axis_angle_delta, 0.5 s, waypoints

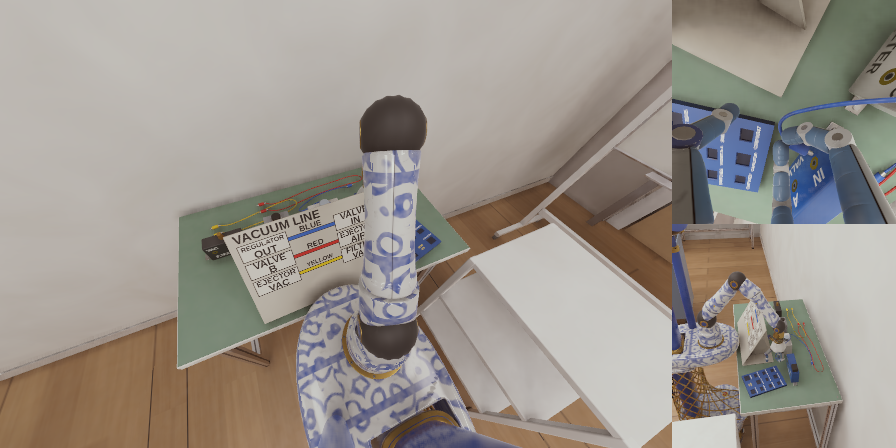R 451 -181 53, -1 0 -100, 100 -3 -1, 38, tips 0 -63 147, 8 1 137, -9 1 137. Base. Head -22 54. Camera 8 124 718, 55 -22 -81, -37 -93 0

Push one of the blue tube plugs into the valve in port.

position: 1.5 -1.6 -0.6; rotation: -0.09 -0.33 0.94 1.0; gripper: 2.2; thumb: 0.0 0.0 0.0; index: -0.8 -0.1 -0.5; middle: 0.9 -0.1 -0.5
base: 0.0 0.0 0.0
